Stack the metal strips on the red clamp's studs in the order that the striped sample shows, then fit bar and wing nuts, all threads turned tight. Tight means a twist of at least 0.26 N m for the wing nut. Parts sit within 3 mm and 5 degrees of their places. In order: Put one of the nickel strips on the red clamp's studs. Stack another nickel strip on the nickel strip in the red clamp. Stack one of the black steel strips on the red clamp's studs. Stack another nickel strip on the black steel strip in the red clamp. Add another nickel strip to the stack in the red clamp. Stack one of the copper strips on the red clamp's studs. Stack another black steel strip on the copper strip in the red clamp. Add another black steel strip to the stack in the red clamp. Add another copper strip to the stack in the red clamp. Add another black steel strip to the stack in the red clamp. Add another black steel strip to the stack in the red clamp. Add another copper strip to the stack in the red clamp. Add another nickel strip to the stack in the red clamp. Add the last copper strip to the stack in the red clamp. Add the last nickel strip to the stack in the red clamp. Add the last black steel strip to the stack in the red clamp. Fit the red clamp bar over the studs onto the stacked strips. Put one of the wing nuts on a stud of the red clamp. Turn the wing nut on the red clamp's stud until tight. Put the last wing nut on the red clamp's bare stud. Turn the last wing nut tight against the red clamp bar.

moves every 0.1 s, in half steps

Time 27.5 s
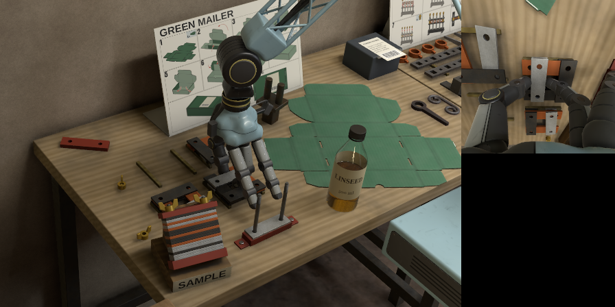C536 R524745566502600497559497419026t500474676i530624657m500524679r470624657e604594579

Rt500521490i500494505m500464482r500494505
Rt500527487i500493506m500458477r500493506
R500500500t500526488i500492506r500492506
R500496500t500527488i500492506m500458477r500492506
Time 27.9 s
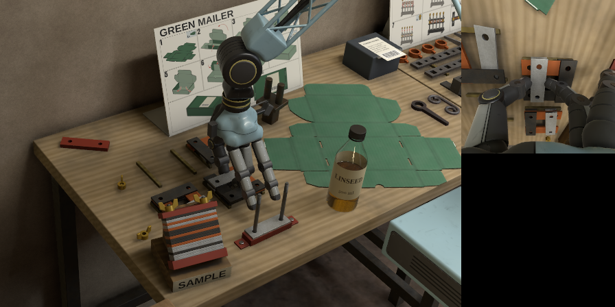C536 R524745566502600497559497419023t500476675i530617664m500522677r470617664e604594579

R500476500i500492506r500492506
R502452499i500492505r500492505
R506424492i500492505r500492505
R509406482
